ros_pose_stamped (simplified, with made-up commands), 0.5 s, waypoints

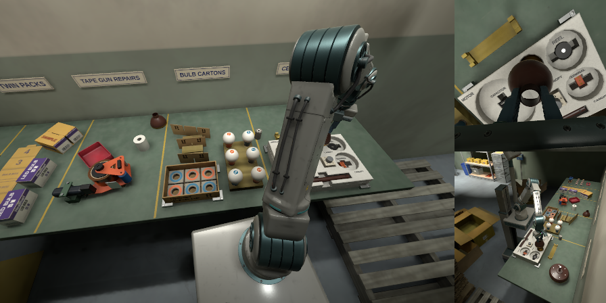R 413 -372 168, 1 1 -100, -57 -82 -1, 31. Base. Camera -3 134 669, 60 -13 -79, -22 -98 0
pose: {position: {x: 0.4129, y: -0.3720, z: 0.1680}, orientation: {x: -0.955, y: 0.296, z: -0.004, w: 0.006}}
gripper: {position: 0.0306}
base: {forward: 0.0000, left: 0.0000, turn_left: 0.000}

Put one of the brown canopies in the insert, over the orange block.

pose: {position: {x: 0.3194, y: -0.4477, z: 0.1650}, orientation: {x: -0.960, y: 0.281, z: -0.005, w: 0.004}}
gripper: {position: 0.0288}
